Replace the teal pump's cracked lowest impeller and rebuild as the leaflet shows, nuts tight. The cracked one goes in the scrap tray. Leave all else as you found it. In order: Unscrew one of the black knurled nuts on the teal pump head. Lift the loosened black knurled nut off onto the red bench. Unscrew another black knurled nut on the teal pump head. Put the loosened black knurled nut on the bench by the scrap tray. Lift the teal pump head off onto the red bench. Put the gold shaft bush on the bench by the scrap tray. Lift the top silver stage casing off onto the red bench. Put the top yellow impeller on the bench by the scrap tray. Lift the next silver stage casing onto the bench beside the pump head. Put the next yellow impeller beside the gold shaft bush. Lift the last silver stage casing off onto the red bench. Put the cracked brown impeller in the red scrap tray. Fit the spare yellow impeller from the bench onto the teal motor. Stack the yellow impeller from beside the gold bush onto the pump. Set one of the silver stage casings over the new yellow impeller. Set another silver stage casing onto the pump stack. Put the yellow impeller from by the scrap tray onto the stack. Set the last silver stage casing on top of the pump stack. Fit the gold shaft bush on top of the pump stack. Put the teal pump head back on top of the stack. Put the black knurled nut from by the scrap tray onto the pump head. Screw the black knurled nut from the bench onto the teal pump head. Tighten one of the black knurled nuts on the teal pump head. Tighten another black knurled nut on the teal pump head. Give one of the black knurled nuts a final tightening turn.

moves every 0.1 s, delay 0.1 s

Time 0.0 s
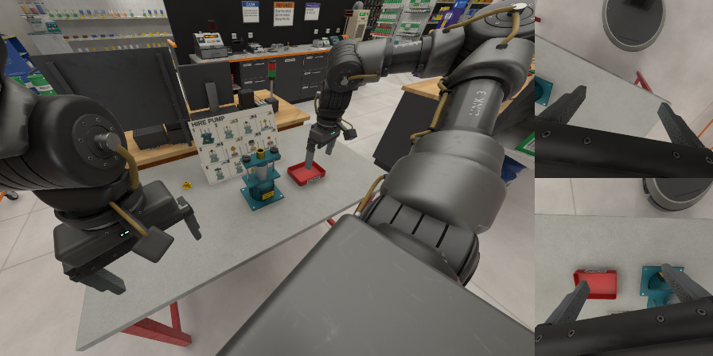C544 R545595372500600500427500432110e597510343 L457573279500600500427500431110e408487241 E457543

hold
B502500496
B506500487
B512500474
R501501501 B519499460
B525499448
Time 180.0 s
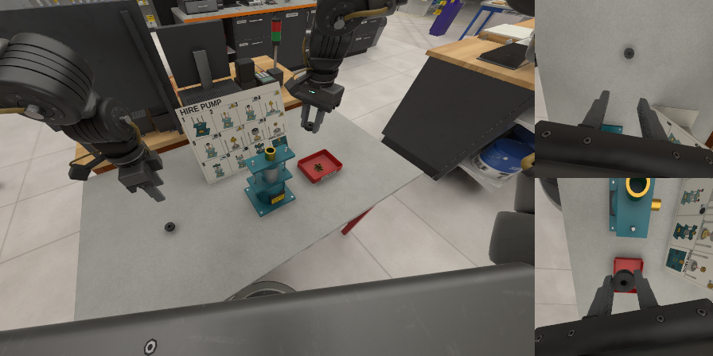C553 R529580355501600500425500566030e579495319 L427601313500600500459500591044e377507290 E494553

R464518487499485501500 L476551490500502500500
R477524491500489501500e486516512 L481553493500502500500e486538503
R490522497500494501500 L487552496e492534506
R498517499 L492549497501501501500
R501509500 L495542497501501501500
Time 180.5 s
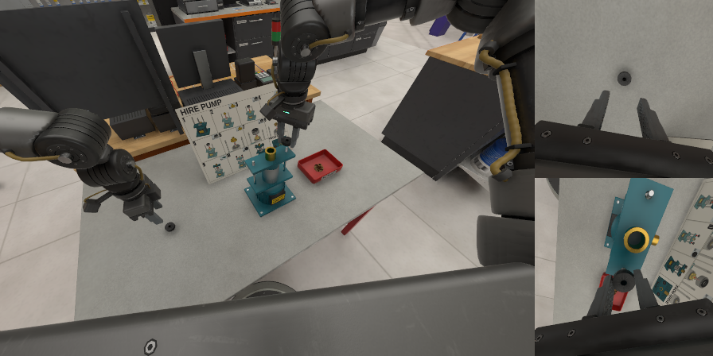C553 R515590351500600500413500550030e568500323 L417627309500600499462501593044e368526290 E494553

L498533498e494534503
L498524499e494529500
L499517499
L500509500
L501502500500501500500
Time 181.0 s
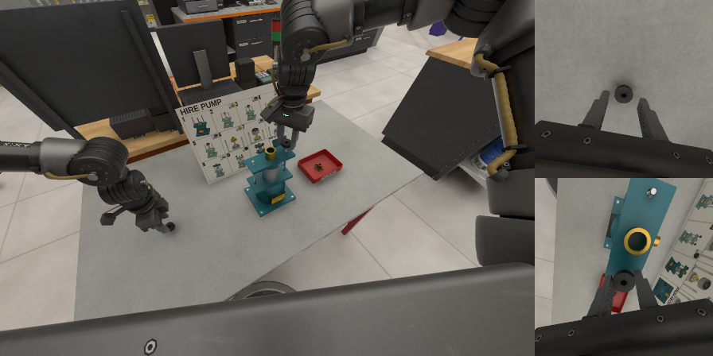C553 R515591351500600500413500550030e569501324 L416641308499600500463500593044e367541292 E494553

hold
L500499500
hold
R500500500500495500500 L500504500
R501500501500487500500 L501511500
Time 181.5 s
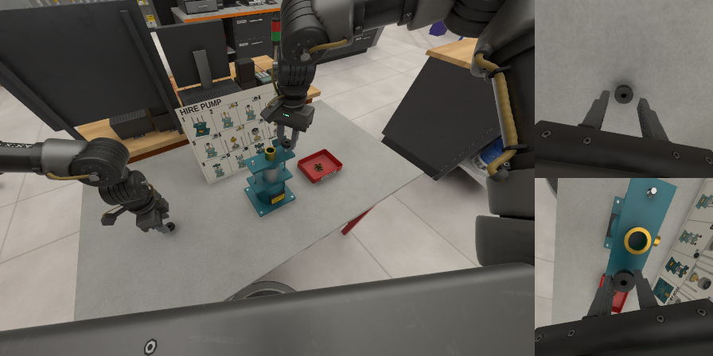C553 R515591351500600500413500550030e568501324 L416641308500600500464500593044e366541292 E494553

R501502501500486500500 L502516500
R500505501500491500500 L501517500
R500508500 L500513500
R500508500 L500508500
R500506499
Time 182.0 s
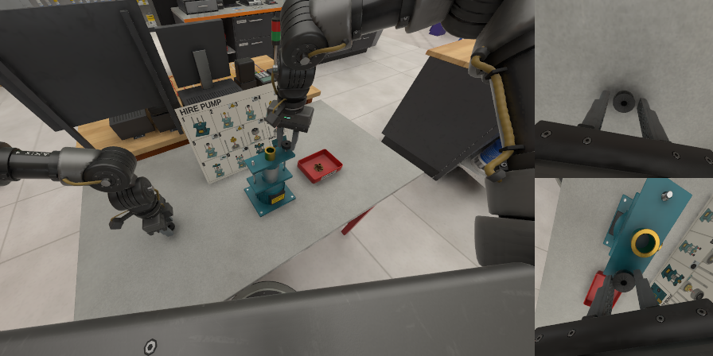C553 R515593351500600500407500536030e568501324 L416648308499600500464500593044e367546293 E494553

hold
hold
hold
L500500500500500500475
hold
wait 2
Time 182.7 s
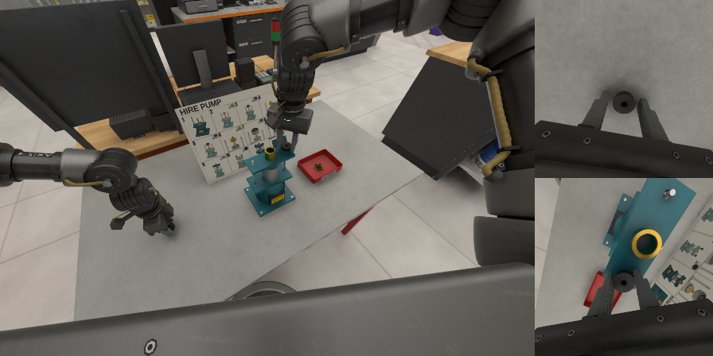C553 R515595351500600500407500536030e568502325 L416649308499600500464500593041e367547294 E494553

hold
hold
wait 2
R500500499500514500500 L500491500
R500500499500530500500 L501481500
R500500499500545500500 L506468500
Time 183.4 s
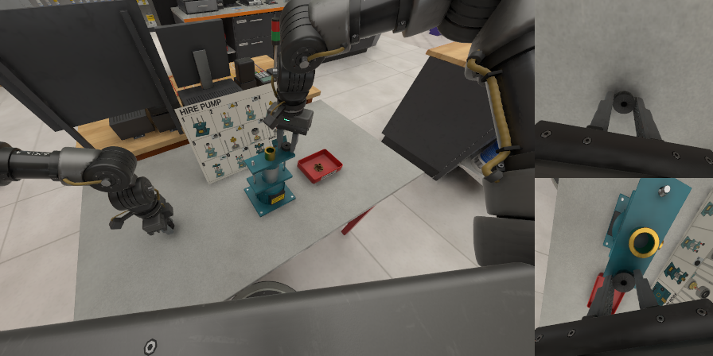C553 R515595351500600500411500547030e568503325 L416647309500600500464500593031e367546293 E494553

R500500499500554500500 L513459500e507467504
R500500499500559500500 L523452501e516461510
R500500499500559500500 L529450501e522460512
R499500500500560500500e500502501 L533450501e525460511
R499500500500560500500 L534450502e528459510
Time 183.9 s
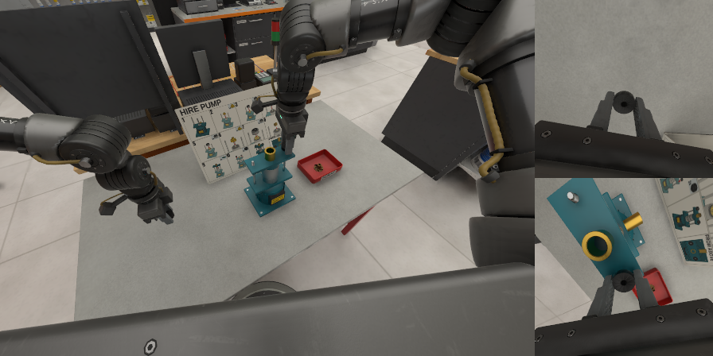C553 R515595351500600500486500599030e570507327 L426625309499600500464500593031e372531296 E494553

R499500500500560500500e499498499 L535451502e529459508
R499500500500560500500e500498499 L536451503e529459504
R499501500500560500500 L535454503e529462502
R499501500500560500500e500500500 L533457503
R500500500500560500500 L529463502
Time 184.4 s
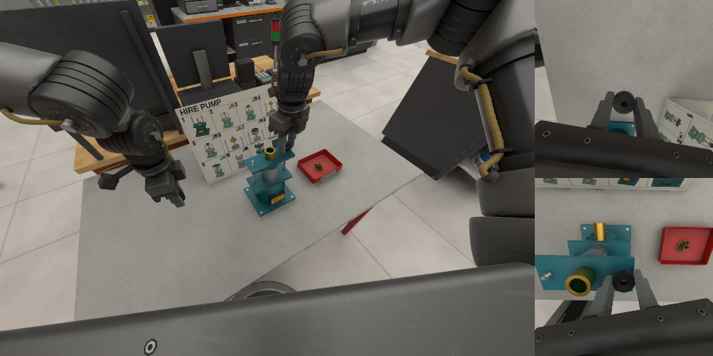C553 R515595351500600500579500562030e569508327 L443601311499600500464500593031e387510299 E494553

R500500500500560500500e501501500 L524470501
R500500500500560500500e500499500 L516479502
R500500500500560500500 L511486501
R500500500500560500500e499498499 L506493501
R500500500500559500500e499498499 L502498500
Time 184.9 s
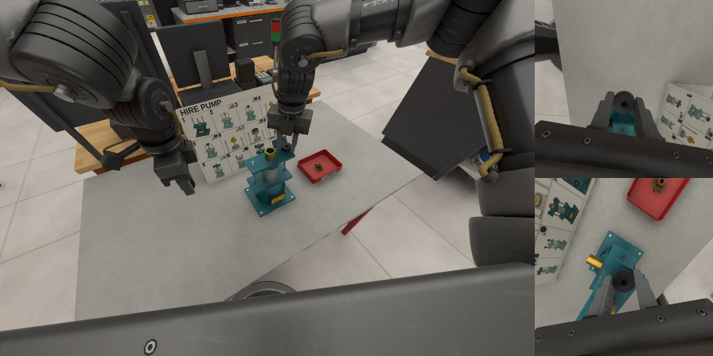C553 R515595351500600500593500463030e570508328 L453589311499600500464500593031e396500299 E494553

R500500500500560500500e499500500
R500500500500560500500e500500500
R500500500500560500500
R500501500500559500500e499500500
R500500500500560500500e499498499
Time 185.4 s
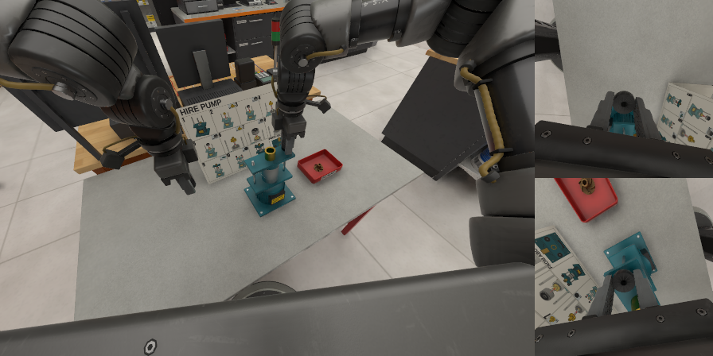C553 R515595351500600500515500401030e570508327 L453588311499600500464500593031e396499298 E494553

R500501500500560500500e499498499
R500500500500560500500e499498499
R500500500500558500500
R500500500500550500500
R500500499500539500500e502505502
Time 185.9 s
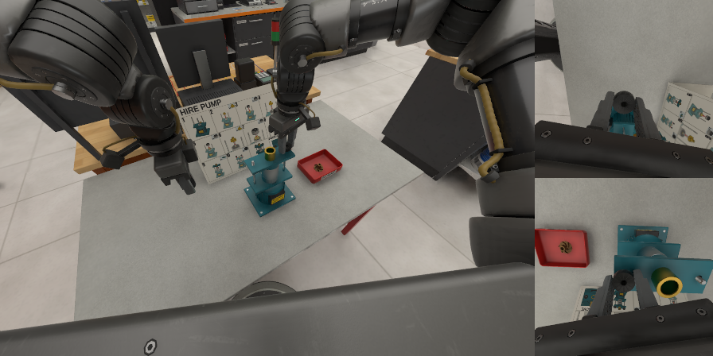C553 R515595351500600500424500436030e570508327 L453588311499600500464500593031e396499298 E494553

R500500499500523500500
R500500499500509500500
hold
hold
R500500499500500500514
R500500499500500500510
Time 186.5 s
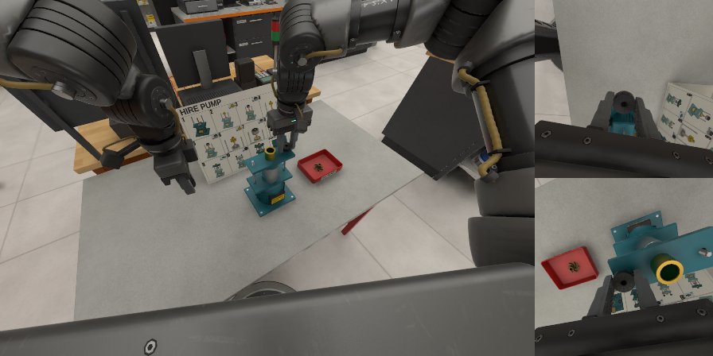C553 R515595351500600500409500459030e570509328 L453588311499600500464500593031e396499298 E494553

hold
R500500500
R500500501500498500500
R500500501500486500500
R500499500500472500500
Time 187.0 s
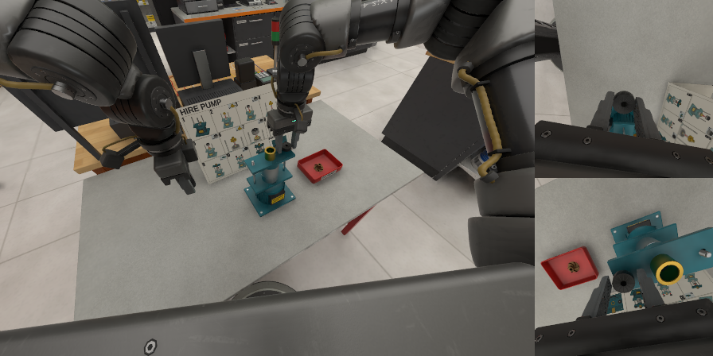C553 R515595351500600500409500459040e570509328 L453588311499600500464500593031e396499298 E494553

R500499499500456500500
R500499499500447500500e497489495
R500500500500442500500
R500500500500441500500
R500500500500440500500e496489494
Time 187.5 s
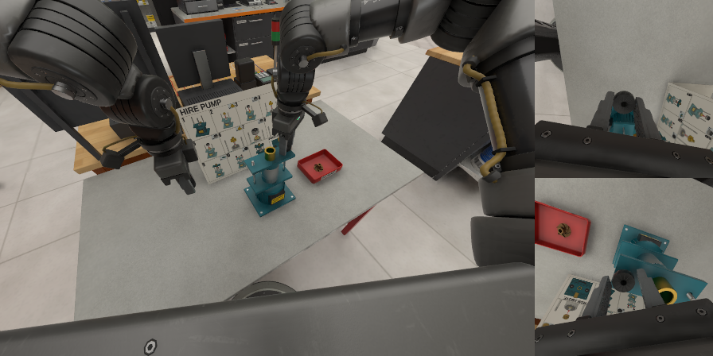C553 R515595351500600500461500408040e569505326 L453588311499600500464500593031e396499298 E494553

R500499500500440500500
R500499500500440500500
R500500500500441500500e495489494
R500500499500441500500
R500500499500440500500
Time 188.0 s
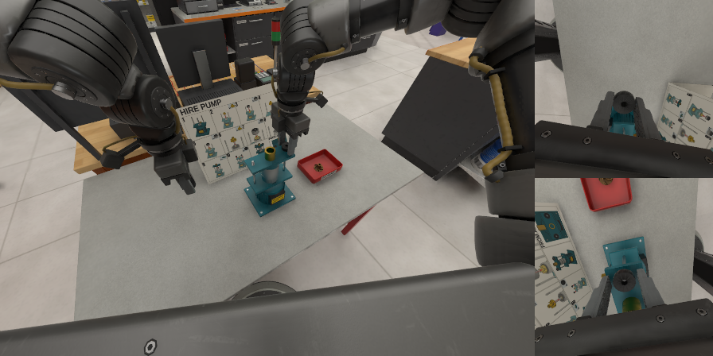C553 R515595351500600500560500420040e567500324 L453588311499600500464500593031e396499298 E494553

R500500500500440500500
R500499500500440501500e499497498
R500499500500441501500
R501500500500440500500e501501500
R501500500501441500500
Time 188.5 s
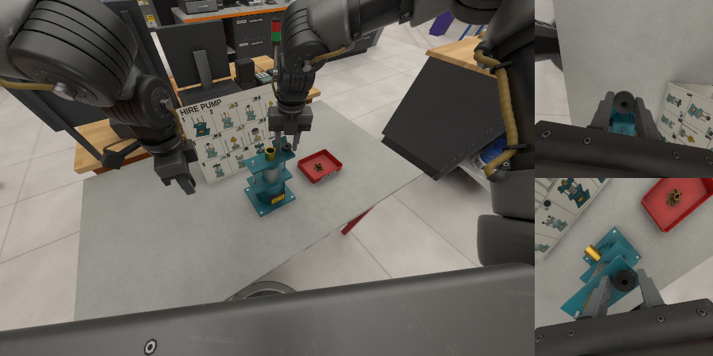C553 R515595351500600499599500512040e565497322 L453589311499600500464500593031e396500299 E494553

R500500500500441500500e502502502
R500500500500440500500
R500500500500441500500e501502502
R500500500500440500500
R500500500500440500500e501502501
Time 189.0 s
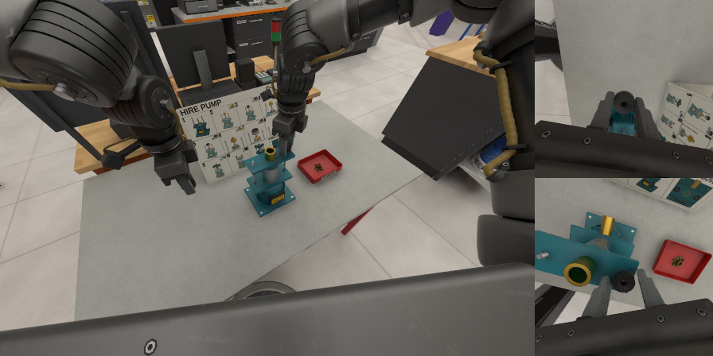C553 R515595351500600500540500592040e565497322 L453589311499600500464500593031e396500299 E494553

R500500500500441500500
R500500499500441500500e502502501
R500499500500440500500
R500500500500442500500
R500500500500450500500
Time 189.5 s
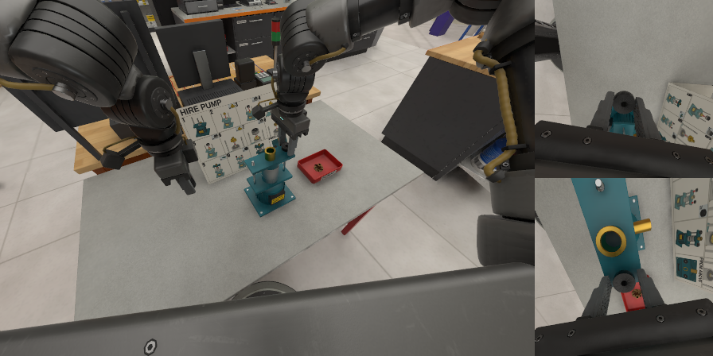C553 R515595351500600500441500581040e565497322 L453589311499600500464500593031e396500299 E494553

R500500499500460500500
R500499500500477500500
R500500500500491500500
hold
R500500500500500500479
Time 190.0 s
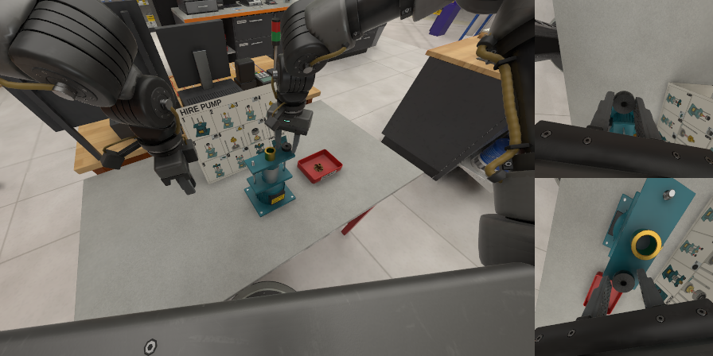C553 R515595351500600500407500536040e563495320 L453589311499600500464500593031e396500299 E494553

hold
hold
hold
R500500500500503500500
R500500500500514500500
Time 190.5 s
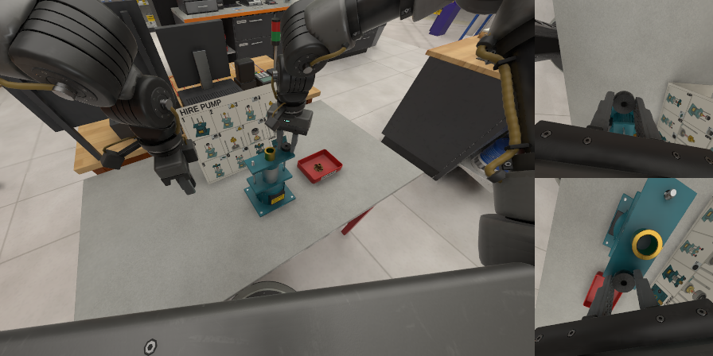C553 R515595351500600500407500536030e563495320 L453589311499600500464500593031e396500298 E494553

R500500500500528500500
R500500500500543500500
R500500500500554500500
R500500500500559500500
R500500500500560500500
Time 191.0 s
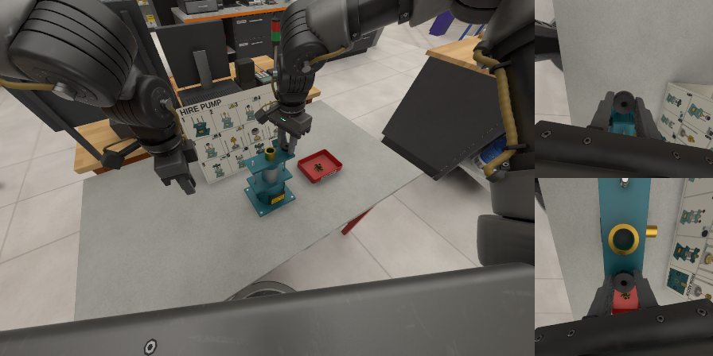C553 R515595351500600500439500579030e565498322 L453589311499600500464500593031e396500298 E494553

R500500500500559500500
R500500500500560500500e505509505
R500500500500560500500
R500500500500559500500
R500500500500560500500
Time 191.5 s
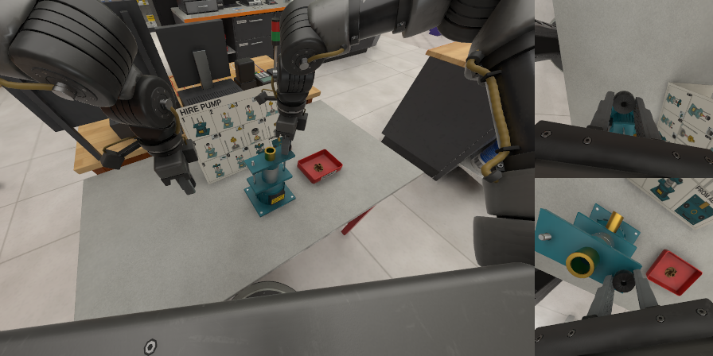C553 R515595351500600500538500593030e568503325 L453589311499600500464500593031e396500298 E494553

R500500500500560500500
R500500500500560500500e504508504
R500500500500560500500e501502501
R500500500500560500500e500499499
R500500500500560500500
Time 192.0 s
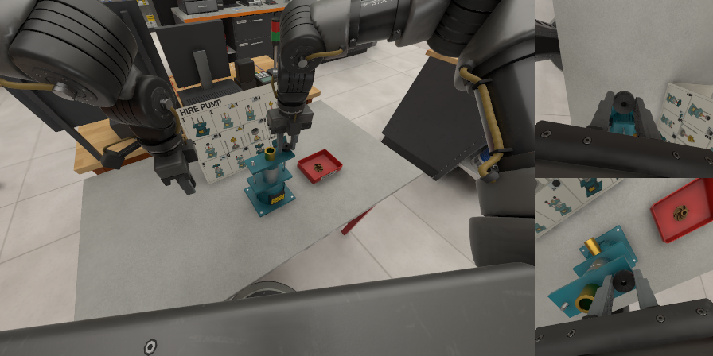C553 R515595351500600500599500514030e570508327 L453589311499600500464500593031e396500299 E494553

R500500500500560500500e500499500
R500500500500560500500
R500500500500560500500e500500500
R500500500500560500500e499498499
R500500500500559500500
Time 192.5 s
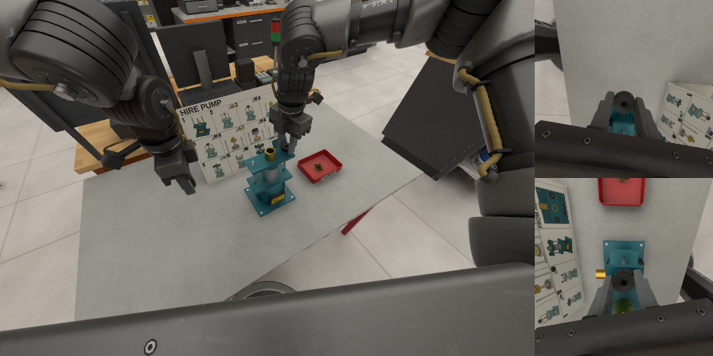C553 R515595351500600500562500422030e570508328 L453589311499600500464500593031e396500299 E494553

R500500500500560500500e499497499
R500500500500560500500
R500500500500559500500e499500500
R500500500500559500500e499498499
R500500500500558500500
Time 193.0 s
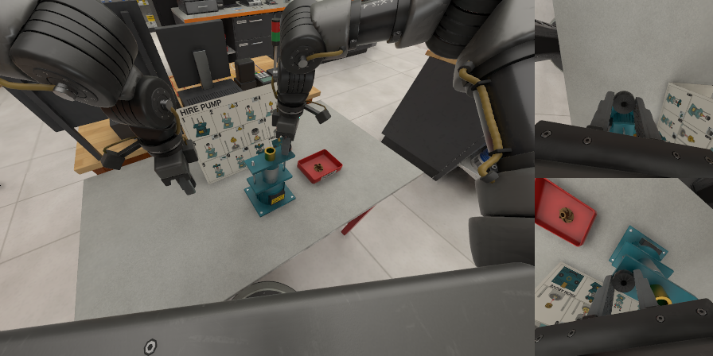C553 R515595351500600500464500407030e570508328 L453589311499600500464500593031e396500299 E494553

R500500500500550500500
R500500500500539500500e501505502
R500500500500523500500
R500500500500509500500
hold
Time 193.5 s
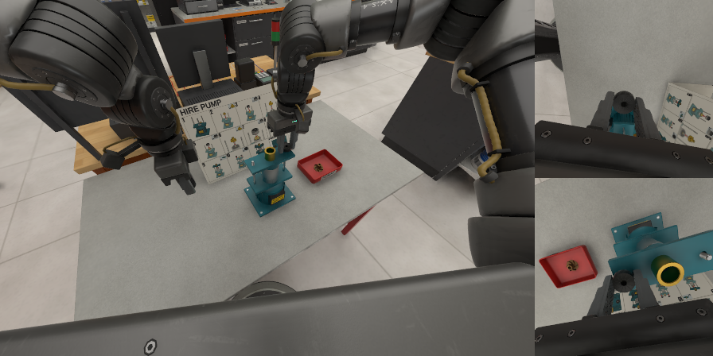C553 R515595351500600500409500458030e570509328 L453589311499600500464500593031e396500299 E494553

hold
R500500500500500500514
R500500500500500500510
hold
hold
hold
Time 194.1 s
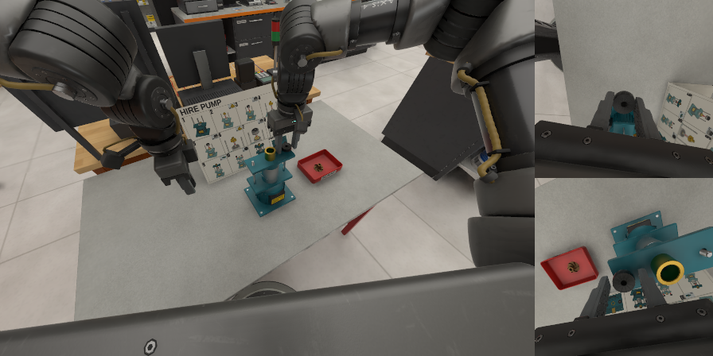C553 R515595351500600500409500459042e570509328 L453589311499600500464500593031e396500298 E494553

hold
R500499500500498500500
R500500500500486500500
R500500500500472500500
R500500499500457500500
R500499499500447500500e496489495
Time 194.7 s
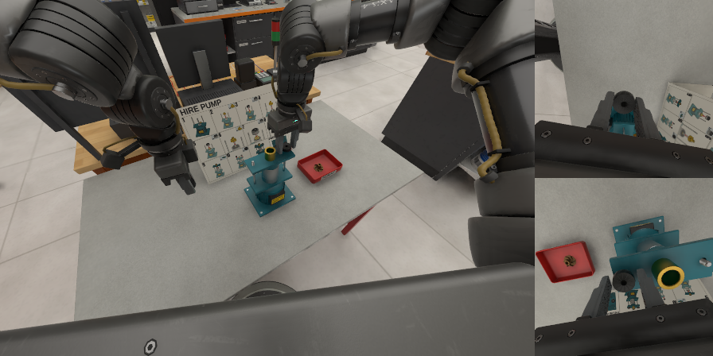C553 R515595351500600500418500443040e570509328 L453589311499600500464500593031e396500298 E494553

R500500500500442500500
R500499500500441500500
R500500500500440500500e496489494
R500499500501440500500
R500500500501440500500
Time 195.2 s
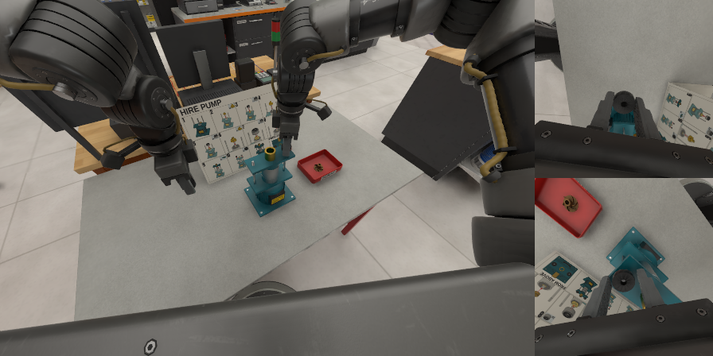C553 R515595351500600500502500400040e568504325 L453589311499600500464500593031e396500298 E494553

R500500499500440500500e495489494
R500500499500441500500
R500499500500440500500
R500500500500440500500
R500500500500440500500e498497498
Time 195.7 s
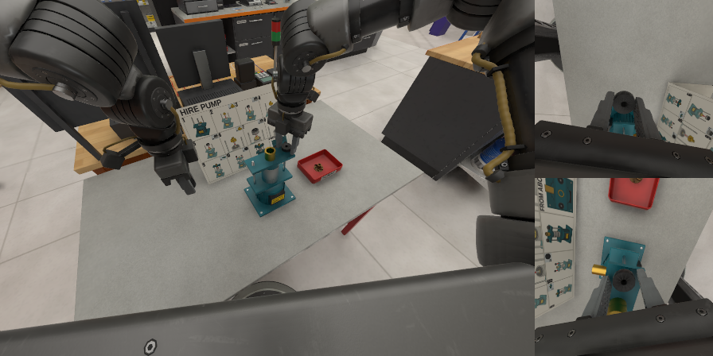C553 R515595351500600500587500451040e566499322 L453589311499600500464500593031e396500299 E494553

R500500500500440500500
R500500500500441500500e501501500
R500499500500441500500
R501500500500441500500e502502501
R500499500500440500500
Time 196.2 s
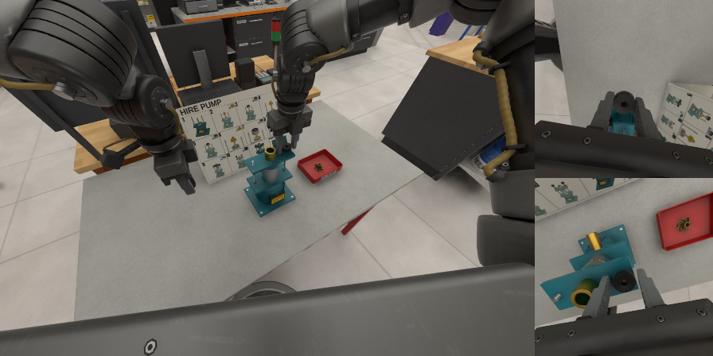C553 R515595351500600500586500551040e565497322 L453588311499600500464500593031e396499298 E494553

R500500500500441500500e502502502
R500500500500440500500
R500501500500440500500e502503502
R500500500500441500500
R500500500500441500500e501500500
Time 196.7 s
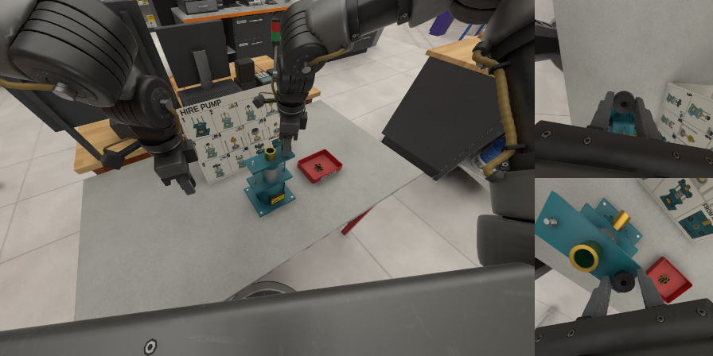C553 R515595351500600500499500600040e564497322 L453589311499600500464500593031e396500298 E494553

R500499500500440500500
R500500499500442500500
R500500500500450500500
R500499500500461500500
R500499500500477500500
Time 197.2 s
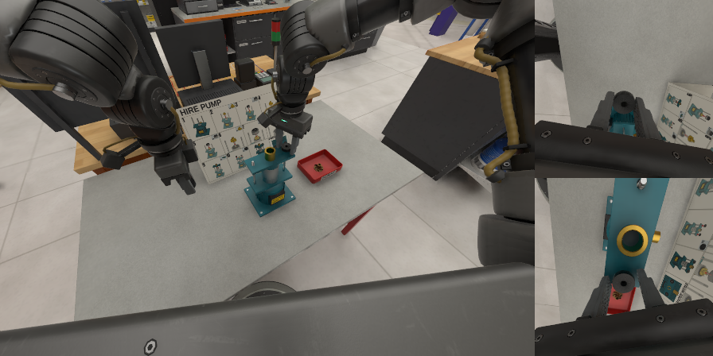C553 R515595351500600500416500554040e563496320 L453589311499600500464500593031e396500299 E494553

hold
hold
R501500500500500500479
hold
hold
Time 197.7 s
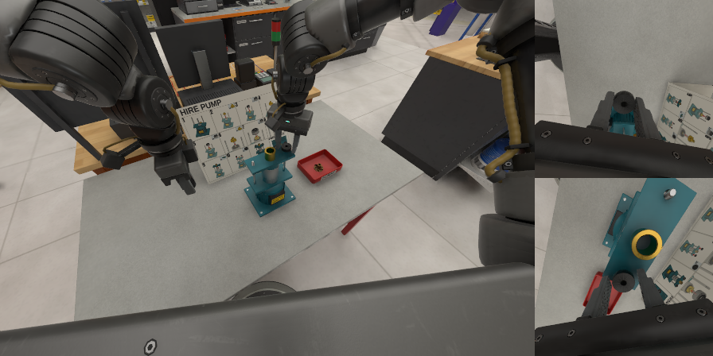C553 R515595351500600500407500536040e563495320 L453589311499600500464500593031e396500298 E494553

hold
hold
hold
R500500499500503500500
R500500499500514500500
R500500499500528500500
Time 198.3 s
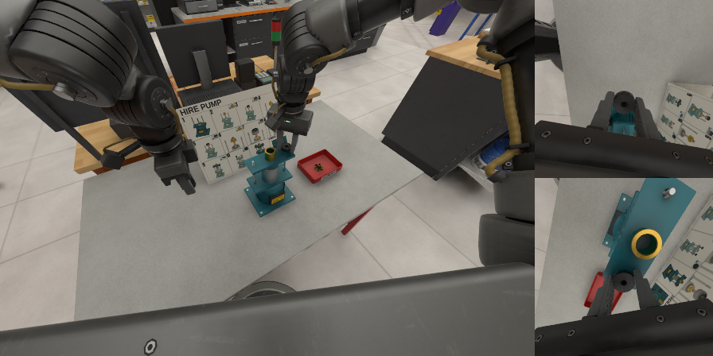C553 R515595351500600500408500539030e563495320 L453589311499600500464500593031e396500298 E494553

R500500499500543500500
R500500499500553500500
R500500500500559500500
R500500500500560500500
R499500500500560500500
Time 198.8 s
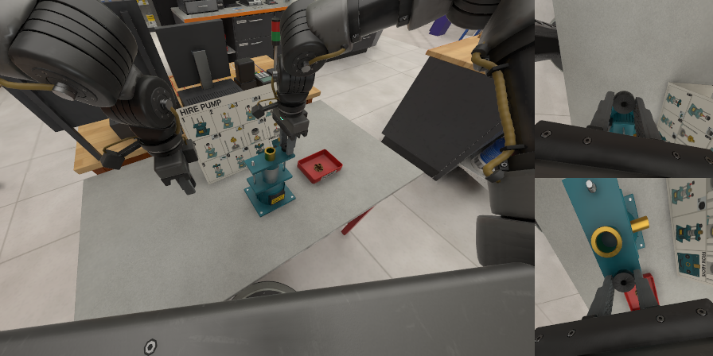C553 R515595351500600500466500594030e565499322 L453589311499600500464500593031e396500298 E494553

R499500500500560500500
R499500500500560501500
R499500500500560501500
R500500500500560500500e504509504
R500500500500559500500
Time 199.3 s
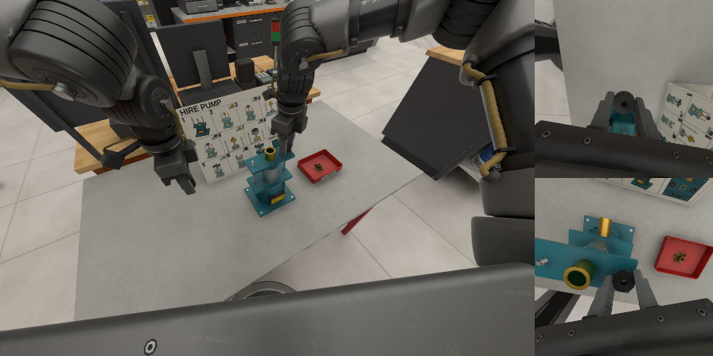C553 R515595351500600500564500577030e568505326 L453589311499600500464500593031e396500298 E494553

R500500500500560500500
R500500500500560500500e502504502
R500500500500559500500e500499500
R500500500500560500500
R500500500500560500500e501500500
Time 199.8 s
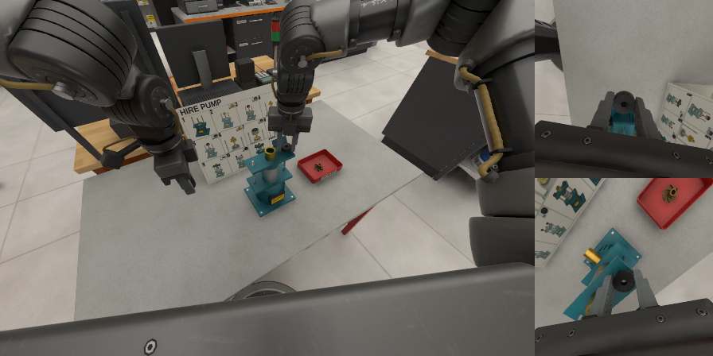C553 R515595351500600500599500483030e569508327 L453589311499600500464500593031e396500299 E494553

R500500500500559500500e500499499
R500500500500559500500e499496498
R500500500500560500500e500498499
R500500500500560500500
R500500500500560500500e500500500
